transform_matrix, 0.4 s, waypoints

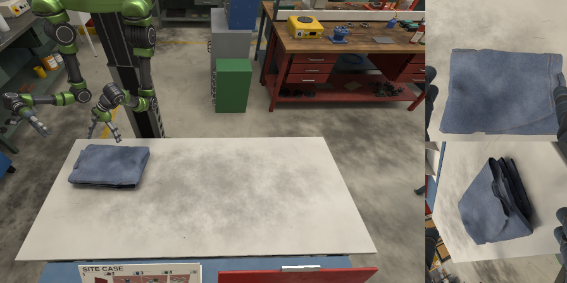R 493 -264 260, 35 61 -71, -35 -61 -71, 126, tips 0 -75 145, 12 74 147, -12 74 146. L 548 94 308, 49 -3 -87, -1 -100 3, 126, tips 0 76 146, 12 -74 147, -12 -74 147. Base. Camera 1207 673 1114, -64 -4 -76, -7 100 1
right matrix: 0.868 -0.353 0.350 0.493 -0.497 -0.613 0.614 -0.264 -0.003 -0.707 -0.707 0.260; gripper: 0.126; thumb: 0.000 -0.075 0.145; index: 0.012 0.074 0.147; middle: -0.012 0.074 0.146
left matrix: 0.874 -0.011 0.485 0.548 0.006 -0.999 -0.034 0.094 0.485 0.033 -0.874 0.308; gripper: 0.126; thumb: 0.000 0.076 0.146; index: 0.012 -0.074 0.147; middle: -0.012 -0.074 0.147
base: 0.000 0.000 0.000

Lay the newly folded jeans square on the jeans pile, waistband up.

right matrix: 0.854 -0.371 0.365 0.486 -0.520 -0.602 0.606 -0.272 -0.005 -0.707 -0.707 0.277
left matrix: 0.821 -0.008 0.571 0.537 -0.005 -1.000 -0.007 0.069 0.571 0.003 -0.821 0.345
